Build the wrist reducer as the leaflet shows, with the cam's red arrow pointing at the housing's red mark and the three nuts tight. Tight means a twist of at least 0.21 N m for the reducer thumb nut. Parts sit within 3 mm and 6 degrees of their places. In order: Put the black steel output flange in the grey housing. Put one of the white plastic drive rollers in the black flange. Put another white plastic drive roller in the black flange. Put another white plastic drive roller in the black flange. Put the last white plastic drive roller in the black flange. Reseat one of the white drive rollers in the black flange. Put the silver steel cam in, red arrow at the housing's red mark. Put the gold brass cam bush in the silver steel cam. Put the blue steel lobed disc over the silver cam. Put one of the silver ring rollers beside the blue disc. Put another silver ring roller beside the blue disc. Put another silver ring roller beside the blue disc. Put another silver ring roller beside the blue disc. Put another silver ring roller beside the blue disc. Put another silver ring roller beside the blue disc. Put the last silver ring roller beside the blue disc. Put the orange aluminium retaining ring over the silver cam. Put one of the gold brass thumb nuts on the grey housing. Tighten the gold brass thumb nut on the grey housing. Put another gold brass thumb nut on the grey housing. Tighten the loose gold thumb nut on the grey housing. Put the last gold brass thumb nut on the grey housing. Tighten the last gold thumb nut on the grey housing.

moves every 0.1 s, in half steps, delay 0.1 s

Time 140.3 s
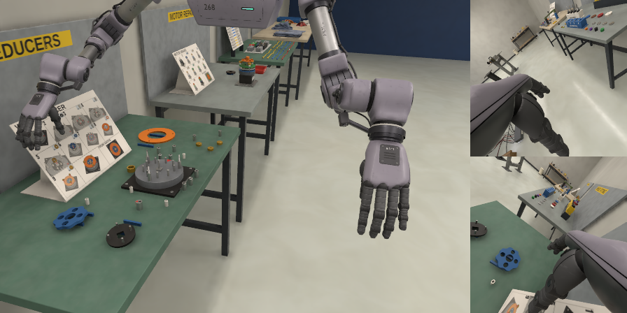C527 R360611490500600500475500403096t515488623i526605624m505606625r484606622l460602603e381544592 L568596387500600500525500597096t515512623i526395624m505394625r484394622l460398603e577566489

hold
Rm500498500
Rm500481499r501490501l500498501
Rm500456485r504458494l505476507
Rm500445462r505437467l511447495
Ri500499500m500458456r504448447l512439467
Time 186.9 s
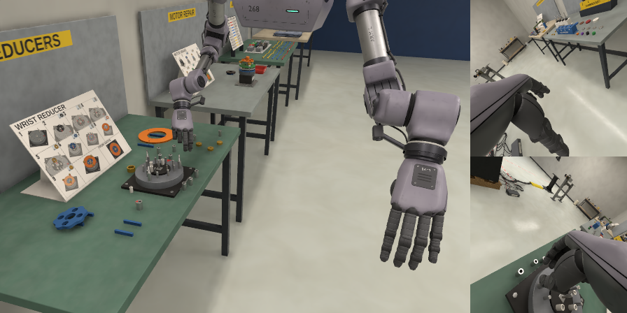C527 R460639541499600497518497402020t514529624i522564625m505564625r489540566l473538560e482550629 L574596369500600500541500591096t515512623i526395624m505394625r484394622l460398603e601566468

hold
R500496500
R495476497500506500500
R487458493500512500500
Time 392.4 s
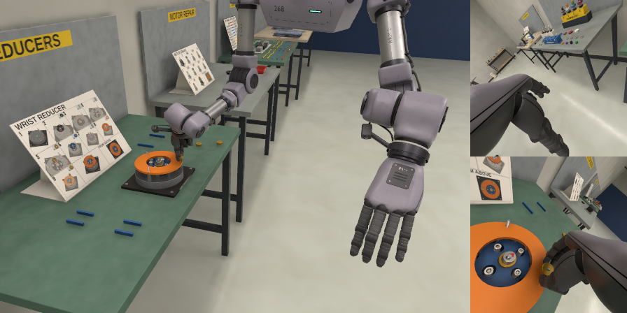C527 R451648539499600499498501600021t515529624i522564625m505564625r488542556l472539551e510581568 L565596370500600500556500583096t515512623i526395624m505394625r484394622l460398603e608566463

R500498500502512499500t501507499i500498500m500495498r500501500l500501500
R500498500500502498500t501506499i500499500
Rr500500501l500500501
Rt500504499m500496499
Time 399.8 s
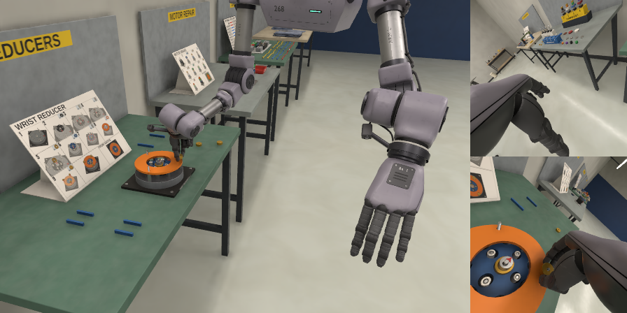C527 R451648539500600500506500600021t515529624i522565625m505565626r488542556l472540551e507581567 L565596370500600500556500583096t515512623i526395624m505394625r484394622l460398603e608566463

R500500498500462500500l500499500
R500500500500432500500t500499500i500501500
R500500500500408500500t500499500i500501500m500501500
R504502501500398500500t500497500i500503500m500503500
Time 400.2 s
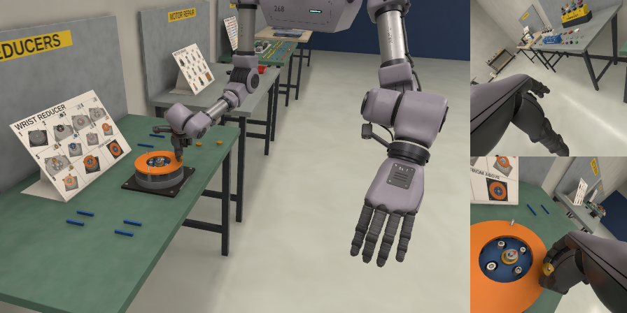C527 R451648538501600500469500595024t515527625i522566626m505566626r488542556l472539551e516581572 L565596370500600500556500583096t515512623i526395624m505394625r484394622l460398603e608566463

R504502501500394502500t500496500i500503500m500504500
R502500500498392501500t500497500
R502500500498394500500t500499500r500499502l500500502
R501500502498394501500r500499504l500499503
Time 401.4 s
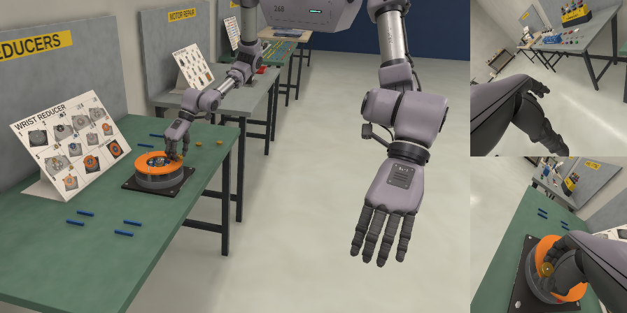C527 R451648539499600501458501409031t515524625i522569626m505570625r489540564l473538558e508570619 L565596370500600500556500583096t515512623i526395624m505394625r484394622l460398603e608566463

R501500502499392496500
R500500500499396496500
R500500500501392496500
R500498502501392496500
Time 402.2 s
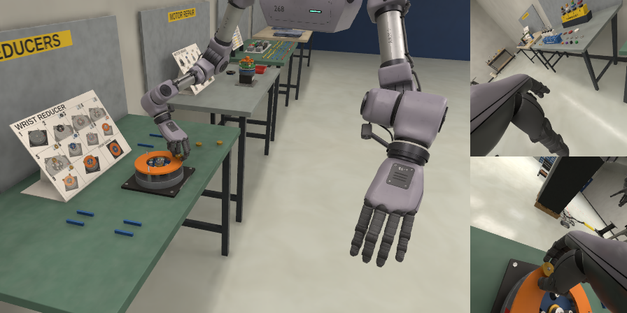C527 R451648539499600499588501452031t515524625i522569626m505570625r489540565l473538558e481573602 L565596370500600500556500583096t515512623i526395624m505394625r484394622l460398603e608566463

R500498498502434499500
R500498500502464499500
hold
hold
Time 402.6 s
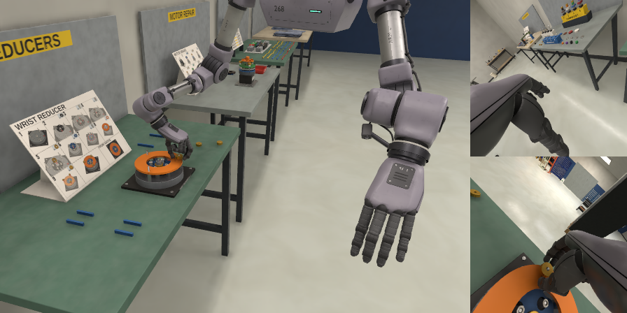C527 R451648539500600499600500500031t515524625i522569626m505570625r489540566l473538559e482576587 L565596370500600500556500583096t515512623i526395624m505394625r484394622l460398603e608566463

hold
R500502498t500502500i500497500m500499501
R500502500500502500500t500506500i499494500m500496501
R500500500500506500500m500495500
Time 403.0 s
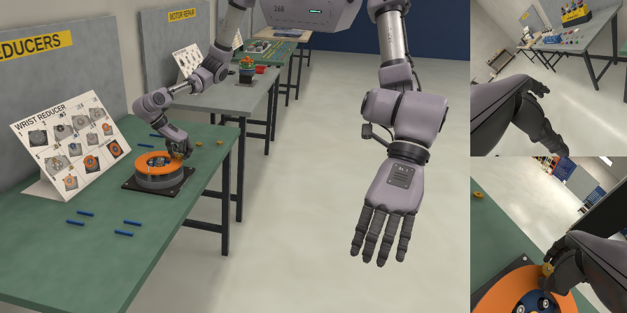C527 R451648539500600500600500499029t515525625i522568626m505570626r489540566l473538559e482577587 L565596370500600500556500583096t515512623i526395624m505394625r484394622l460398603e608566463

R500500500500512500500t500505500i499494500m500494500
R500500500500526500500t500500499i500499500m500494500
R500500500500546500500t500503499i500497499m500499499
R500502500500572502500t501508498i500495498m500498498r500500499l500500499
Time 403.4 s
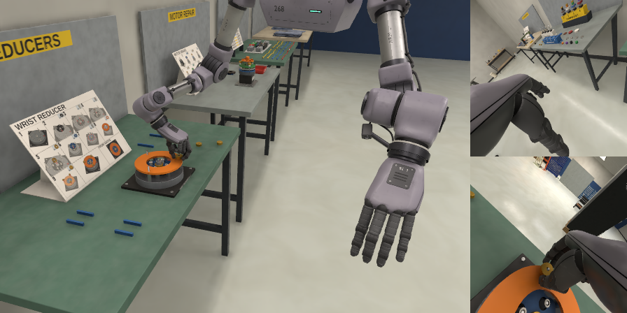C527 R451648539500600500599500484023t515527625i522565626m505565626r489540566l473538559e481575593 L565596370500600500556500583096t515512623i526395624m505394625r484394622l460398603e608566463

R500502502500594502500t501511497i500494498m500497497r500500497l500500497
R500500502500604500500t502510498m500494498
R498500500498606500500t504510498i500496499r500500497
R495500497497606503500t503509498i500497499r500500497l500500498
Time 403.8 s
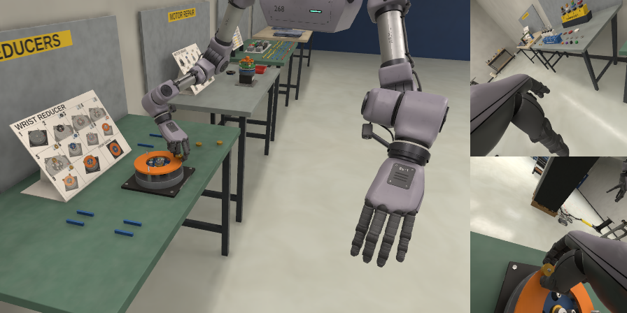C527 R452648540501600502573501432024t513528624i522562625m505573627r489540563l473538557e482571608 L565596370500600500556500583096t515512623i526395624m505394625r484394622l460398603e608566463

R487500493499608504500l500500498
R477500492499606506500i500499500r500500497l500500498
R466498496500608508500r500501497l500501498
R457498500504608509500l500501498
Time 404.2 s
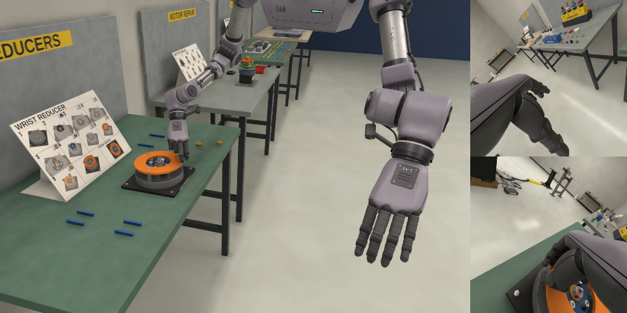C527 R458648538505600499494500400013t516537622i522559624m505571626r489540560l473538554e503569621 L567596370500600500556500583096t515512623i526395624m505394625r484394622l460398603e608566463

R449496508506608510500r500501498l500501498
R471500507503610503500t500501500r500501498l500501498
R497502503503608505500m500497499
R495502505505608503500i500496499r500501499l500501499
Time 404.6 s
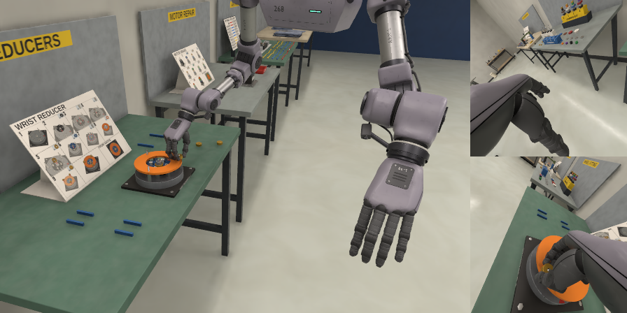C527 R452648538502600499432501427017t520532624i522562625m505566625r488541557l473539552e518573613 L565596370500600500556500583096t515512623i526395624m505394625r484394622l460398603e608566463

R495502505505606503500r500501499l500501499
R497502505503606503500
R498502508503608503500
R499502506504606501500
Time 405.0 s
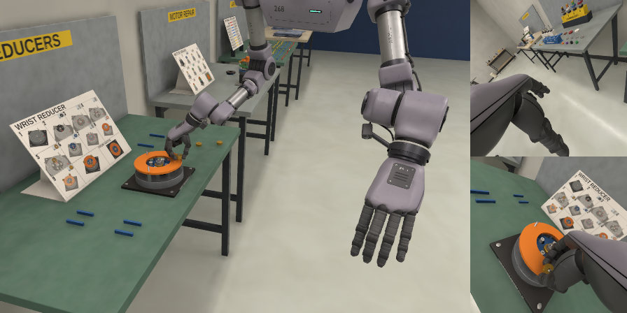C527 R451648538501600499400501497018t517531624i522562625m505566626r488543556l472540551e529577597 L565596370500600500556500583096t515512623i526395624m505394625r484394622l460398603e608566463

R499502506504604499500t500508498
R500502506502604499500
R501502504502604500500
R503502505502606499500
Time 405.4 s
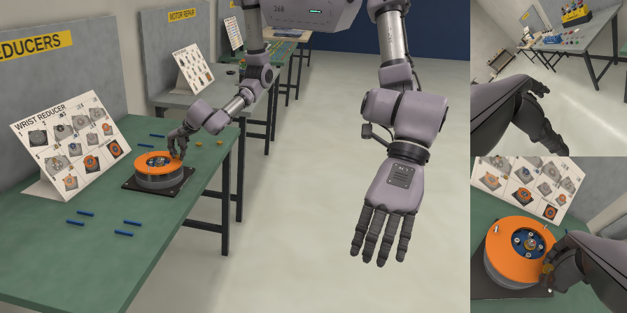C527 R450648538500600499436501577019t517531624i522563625m505566625r488543556l472540551e520581575 L565596370500600500556500583096t515512623i526395624m505394625r484394622l460398603e608566463

R503502505502600499500t501508498
R503502503502582499500
R504500501503562497500
R504500501501534496500
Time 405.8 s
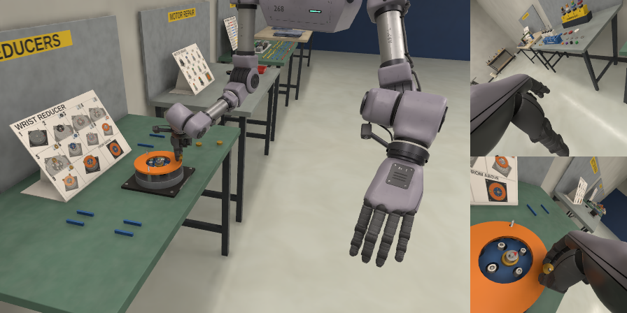C527 R450648539499600500498500600019t518531624i522563625m505566625r488543556l472540551e507581567 L564596370500600500556500583096t515512623i526395624m505394625r484394622l460398603e608566463

R504502501500510498500
hold
hold
Rt500506499i500496499m500498500
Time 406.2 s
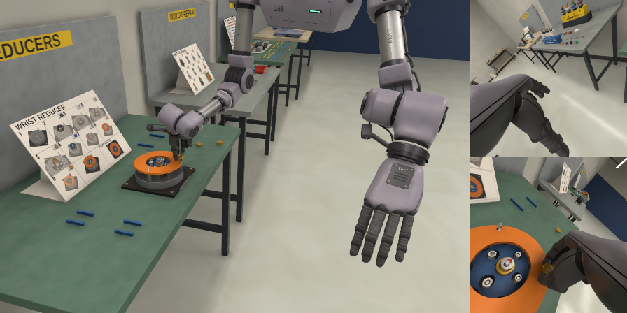C527 R450648539500600501508500600019t518531624i522563625m505565625r488543556l472540551e506581566 L565596370500600500556500583096t515512623i526395624m505394625r484394622l460398603e608566463

R504502499500492500500t500502500i500499500m500499500
R504502499500478500500t500499500i500501500m500501500
R504502499498460500500
R502502499498432500500t499499500i500501500m500502500
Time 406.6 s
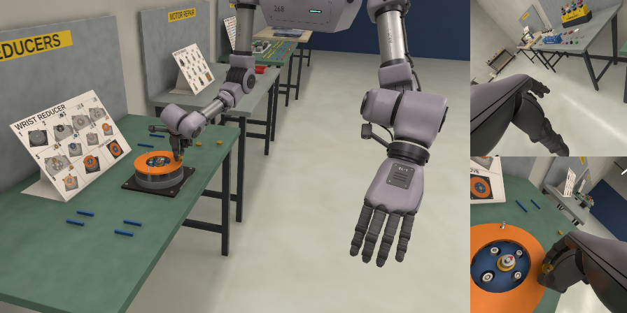C527 R451648539500600501497499600021t519529625i522564626m505566626r488543556l472540551e508581567 L565596370500600500556500583096t515512623i526395624m505394625r484394622l460398603e608566463

R502500499500406500500
R502500499500394502500t499498500i500502500m500503500
R502500499498392501500t499497499i500503499
R500500498498392501500
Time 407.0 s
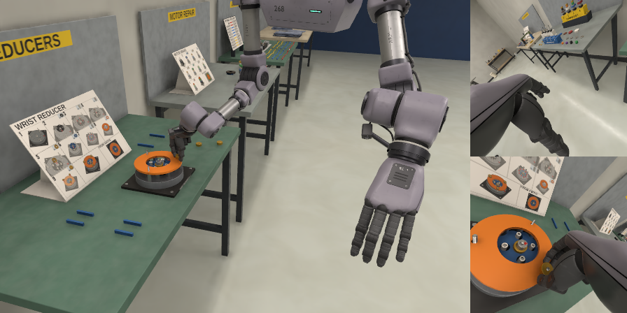C527 R451648539501600500428500570026t518527624i522567625m505569626r488543556l472540551e523581578 L565596370500600500556500583096t515512623i526395624m505394625r484394622l460398603e608566463

R500500498498390501500i500503500
R500500500498388501500t501500500
R500500500498392501500
R502500499498392501500t500501500
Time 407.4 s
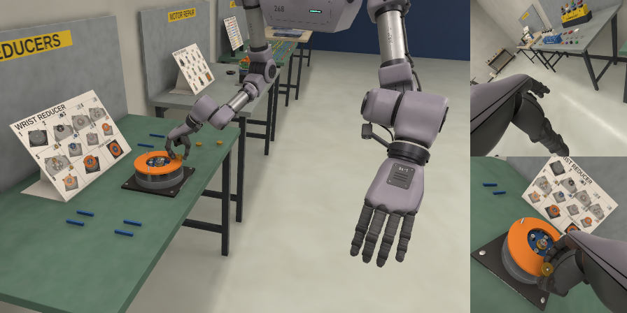C527 R451648539501600501400501506029t518525624i522569625m505569625r488543556l472540551e529578592 L565596370500600500556500583096t515512623i526395624m505394625r484394622l460398603e608566463

R502500499498392501500m500501500
R502500500498392501500
R501500502498396501500
R501500502498396500500i500499500
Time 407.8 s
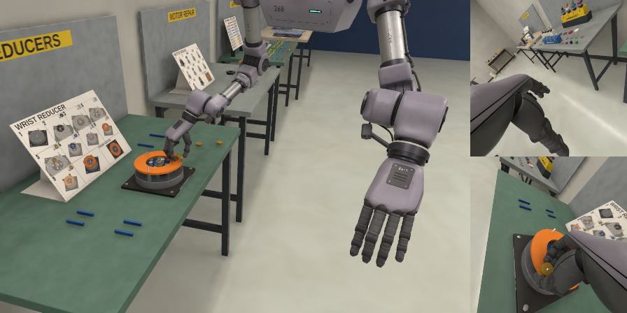C527 R451648539501600501432501427029t518526624i522569625m505570625r488543556l472540551e519573613 L565596370500600500556500583096t515512623i526395624m505394625r484394622l460398603e608566463

R500500502500394500500
R500500500500392500500
R500500500498390500500
R500500502498392500500
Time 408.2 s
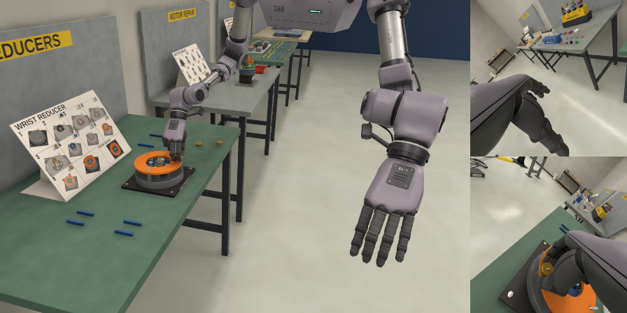C527 R451648539500600502494502400028t518526624i522568625m505569625r488543556l472540551e502569620 L565596370500600500556500583096t515512623i526395624m505394625r484394622l460398603e608566463

R498500501498392500500i500500501
R498500500498392500500
R497498497498392500500m500501501
R497498497498392500500
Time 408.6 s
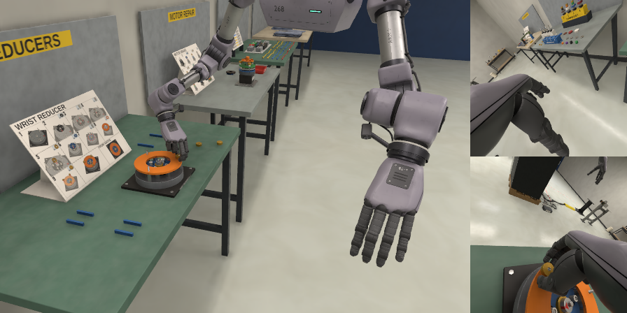C527 R451648540500600500574501433028t518526624i522568626m505569625r488543556l472540551e482571608 L565596370500600500556500583096t515512623i526395624m505394625r484394622l460398603e608566463

R497498497500394498500
R497500497502410500500i500501499r500499502l500499502
R497500495500430500500t498499501r500498506l501498505
R498500500500460500500r500497507l501497506
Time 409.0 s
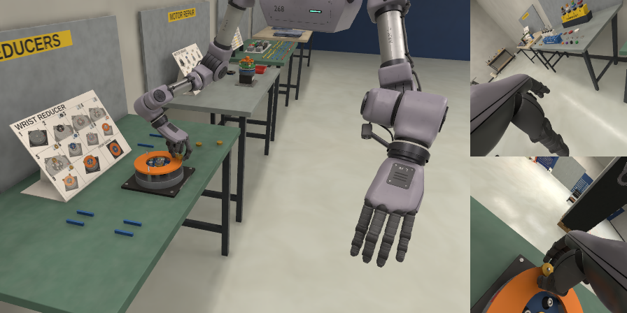C527 R451648539500600500599500487029t518526624i522568625m505570626r488542557l472539552e481575593 L565596370500600500556500583096t515512623i526395624m505394625r484394622l460398603e608566463

Ri500501500r500498506l500498505
R498500500t499500500r500500505l500500504
hold
hold
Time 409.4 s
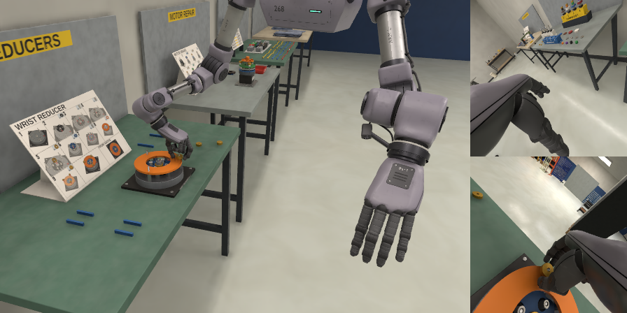C527 R451648539501600500600499499030t516525625i522569625m505570626r489540565l473538559e482577587 L565596370500600500556500583096t515512623i526395624m505394625r484394622l460398603e608566463

hold
Rt499504500i500498500m500496500l500500501
R500502500500502500500t500505500i500496500m500494500
R500502500500506500500t500505500m500494500
R500500500500510500500t500505499i500496500m500494499
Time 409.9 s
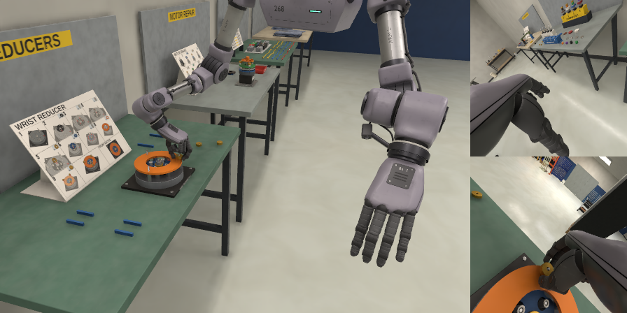C527 R451648539500600500600500497023t515528625i522566625m505566626r489540566l473538560e482576588 L565596370500600500556500583096t515512623i526395624m505394625r484394622l460398603e608566463

R502502500500526500500t500500499i500496500m500499499
R502502500500546500500t500501499i500501500m500498499
R500502502500572500500t502516496i500494498m500492497r500500499l500500499
R500500502500594500500t504530490i499488496m500485494r500500497l500500497
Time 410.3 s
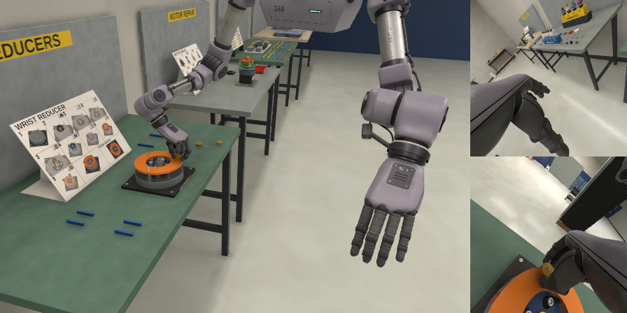C527 R451648539500600501593500464023t514528624i522565625m505566626r489540565l473538560e481574597 L565596370500600500556500583096t515512623i526395624m505394625r484394622l460398603e608566463

R500500502500604502500t506539482i498481493m500478489
R499500498498606501500i499484495m500474488r500500497
R492500492497606503500t506536483i499489496m500471486r500500497l500500498
R483498485499608506500t500523489i500494498m500470486l500500498
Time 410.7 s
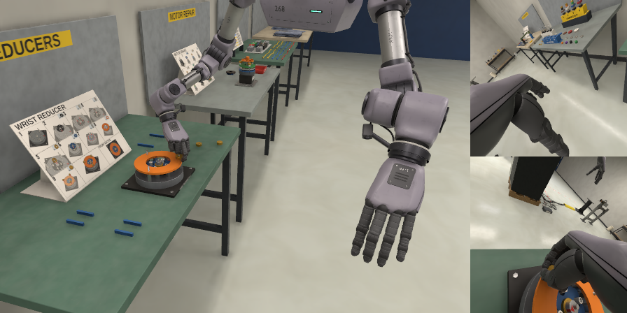C527 R455649540503600501542500409000t518551617i521555623m505567626r489541562l473538557e487568617 L566597371500600500556500583096t515512623i526395624m505394625r484394622l460398603e608566463

R471496493500606508500t501515492i499490495m500476489r500500497l500500498
R463494501502610509500i499487495m500478490r500501497l500500498
R457494506504608509500t503514493l500501498
R450494512503582511500i499485494r500501498l500501498
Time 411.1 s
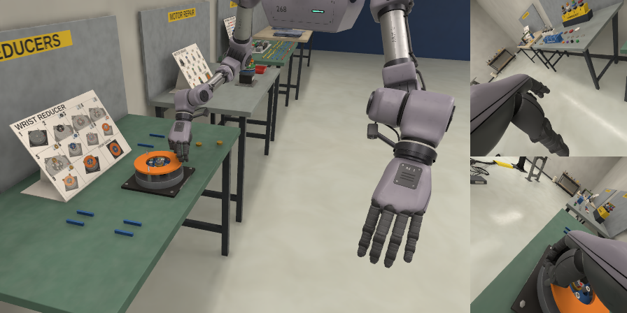C527 R458650538505600500464502407000t516553617i521558624m505551621r488541558l473538554e510571618 L567596370501600500556500583096t515512623i526395624m505394625r484394622l460398603e608566463

R452488509501538511500t503516491i499484494m500489495r500501498l500501498
Rl500501498
R481494512501500502500t502512494i499486495m500493497r500501498l500501498
Rt501506498i499490497m500497499r500501498l500501498
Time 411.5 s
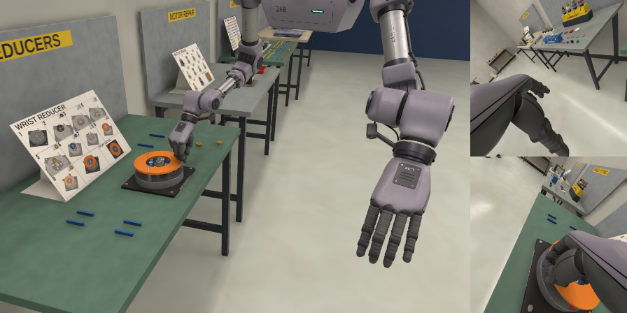C527 R458649536504600498449501414000t516552617i521557624m505548621r488542556l472539551e516572615 L566596370500600500556500583096t515512623i526395624m505394625r484394622l460398603e608566463

Rt500498501i500494499m500500501r500501498l500501498
Rt499491503i500498500m500503502r500501498l500501498
Rt498488504i500500501m500504503r500501500l500501499
Rr500499503l500500502
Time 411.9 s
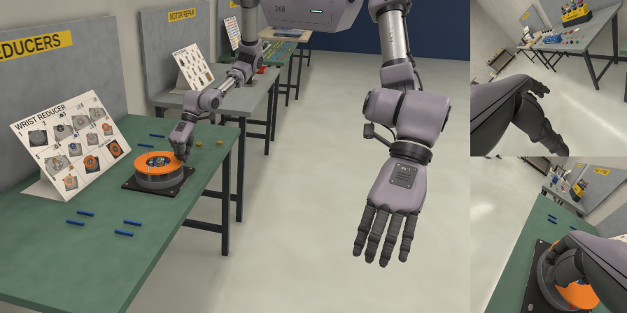C527 R458649537505600498449501414000t517548619i521558625m505549623r488543554l472541549e516572615 L566596370500600500556500583096t515512623i526395624m505394625r484394622l460398603e608566463

Rt498490503i500501500m500505502l500499503
Rt498488502i500505500m500511502r500498506l500499504
Rt499484502i501511500m500515502r500497507l500499504
Rt499484501i501512500m500516502r500498507l501498506
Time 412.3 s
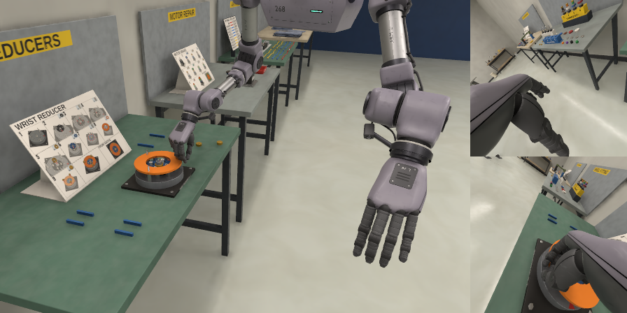C527 R458649537505600499449501414009t514533623i522563626m505552622r488541560l472540553e516572615 L566596370500600500556500583096t515512623i526395624m505394625r484394622l460398603e608566463

R476496506m500520504r500499506l501498506
Rt500495501m500522505
Ri500501500m500525506
Rm500527506
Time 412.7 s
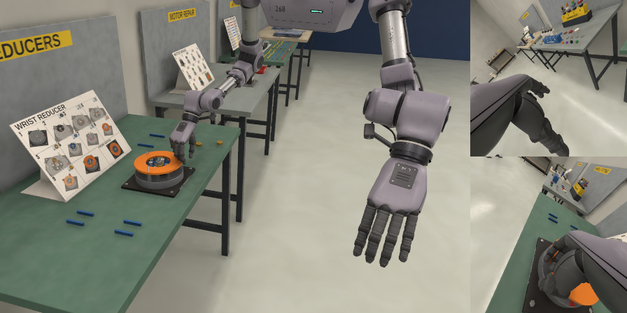C527 R459650538505600499449502414026t514522624i523571626m505557620r489540566l473538559e517572616 L566596370500600500556500583096t515512623i526395624m505394625r484394622l460398603e608566463

Rt501501500i500499500m500529506
Rm500531506
Rm500533506
Rm500534507
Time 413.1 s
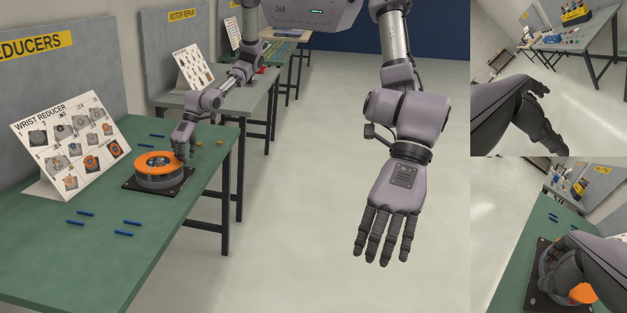C527 R459650539505600499449502414027t515523624i523570626m505560620r489540566l473538559e517571616 L566596370500600500556500583096t515512623i526395624m505394625r484394622l460398603e608566463

Rm500536507
Rm500538507
Rm500540507
Rm500541506
Rm500542506
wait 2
R458492496
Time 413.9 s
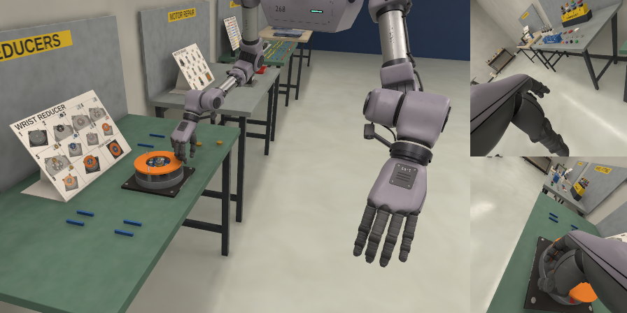C527 R459650539505600500449502414028t515523624i523570626m505561622r489540566l473538559e517571616 L566596370500600500556500583096t515512623i526395624m505394625r484394622l460398603e608566463

R449490498500498508500
R442490502501498511500
R433488504501500513500
R479494503500500502500t500501501
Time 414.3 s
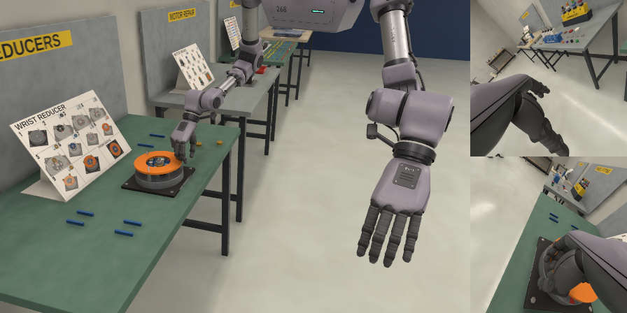C527 R459650539505600500450502413027t515523624i523570626m505561622r489540566l473538559e515571617 L567596370501600500556500583096t515512623i526395624m505394625r484394622l460398603e608566463

R477492502
Rt500501500
hold
hold
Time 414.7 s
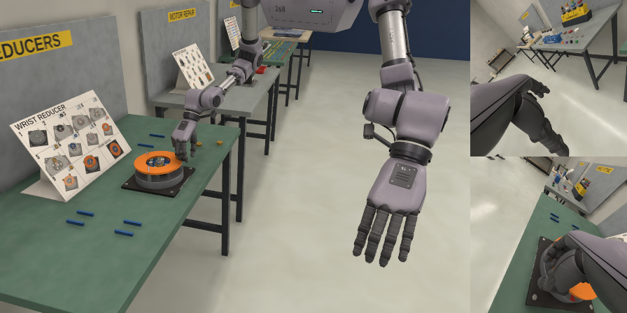C527 R460649540507600499451503413030t515524624i523570626m505568624r489540566l473538559e516570618 L566596370500600500556500583096t515512623i526395624m505394625r484394622l460398603e608566463

R470494495
R474484496501498513500t500498500i500501500m500536503
R479472495501494521500
R476458490500484518500m500533501
R470452488500476510500
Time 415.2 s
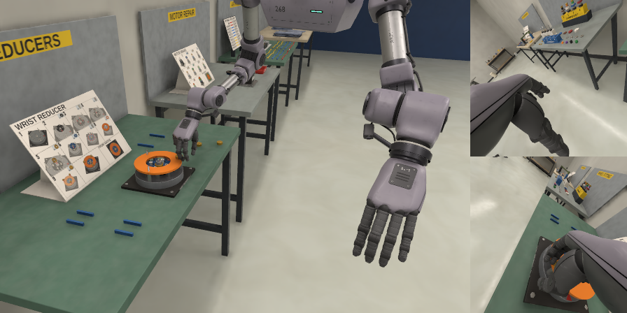C527 R458644539498600500456499410046t515523624i523571626m505598628r489540566l473538559e518570619 L565596370500600500556500583096t515512623i526395624m505394625r484394622l460398603e608566463

R482476500502472500500m500483499
R480490499500472500500m500471499
R466494496500472500500m500473498
R466498498500472500500
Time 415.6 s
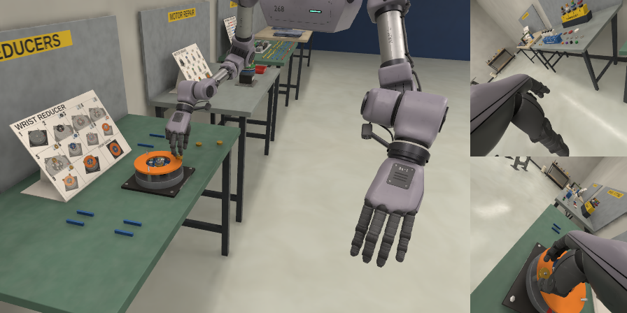C527 R453641539497600500473500404038t515522624i523571626m505579627r489540566l473538559e509568623 L565596370500600500556500583096t515512623i526395624m505394625r484394622l460398603e608566463

R470498497500474500500m500495499
R478498499500480498500
R488500499500488498500
R496502501500496500500
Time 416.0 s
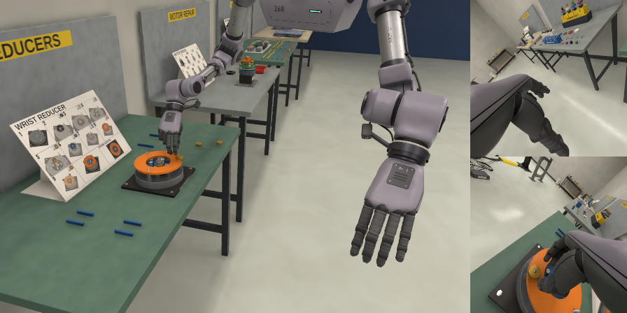C527 R448640539498600500491500400034t515523624i523571626m505571626r489540566l473538559e496566624 L565596370500600500556500583096t515512623i526395624m505394625r484394622l460398603e608566463

hold
hold
hold
hold
R500500498
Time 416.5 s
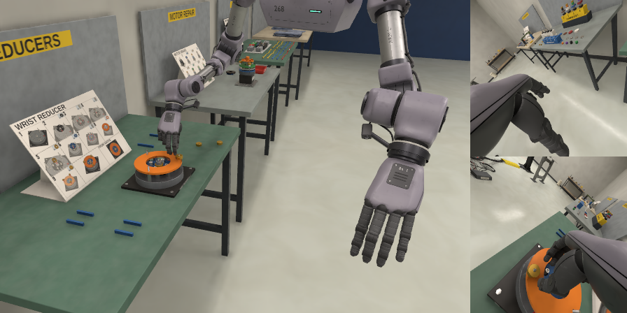C527 R447641539498600500491500400034t515523624i523571626m505571626r489540566l473538559e495566624 L565596370500600500556500583096t515512623i526395624m505394625r484394622l460398603e608566463

R501500496
hold
hold
hold
R506504501500488498500
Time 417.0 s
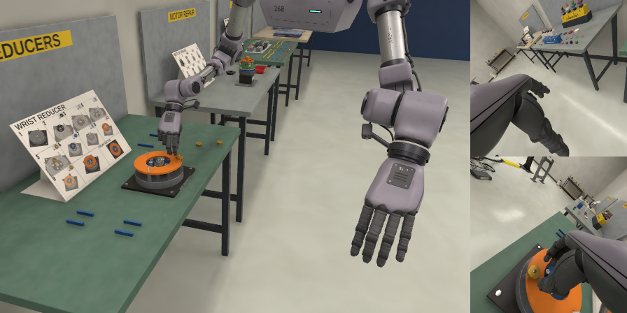C527 R448641538498600500491500400034t515523624i523571626m505571626r489540566l473538559e495566623 L565596370500600500556500583096t515512623i526395624m505394625r484394622l460398603e608566463

R514508503500478498500
R516508504500474498500
R516512504501474496500
R510516502500482498500
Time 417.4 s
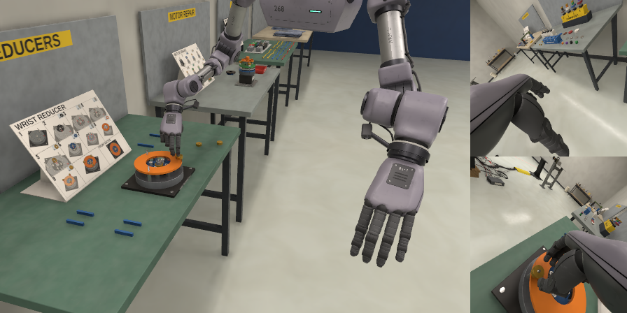C527 R450642539499600500504500400034t515523624i523571626m505571626r489540566l473538559e493566623 L565596370500600500556500583096t515512623i526395624m505394625r484394622l460398603e608566463

R504522501
R502522500
R500520500
hold
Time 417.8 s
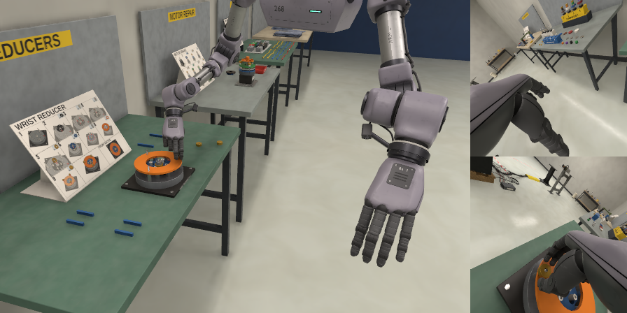C527 R451646539499600501512501401034t515523624i523571626m505571626r489540566l473538559e493567621 L565596370500600500556500583096t515512623i526395624m505394625r484394622l460398603e608566463

R500504500500500498500
hold
hold
Rt500501500i500497500m500497500
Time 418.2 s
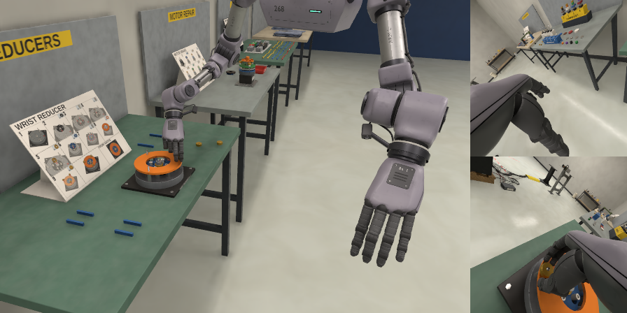C527 R451648539500600501512501401034t515523624i523571626m505571626r489540566l473538559e493568620 L565596370500600500556500583096t515512623i526395624m505394625r484394622l460398603e608566463

R500500500500502500500t500504500i499494500m500494500
R500500500500506500500
R500500500500512500500t500504500i499494500m500494500
R500500500500526500500t500504500i499494500m500494500
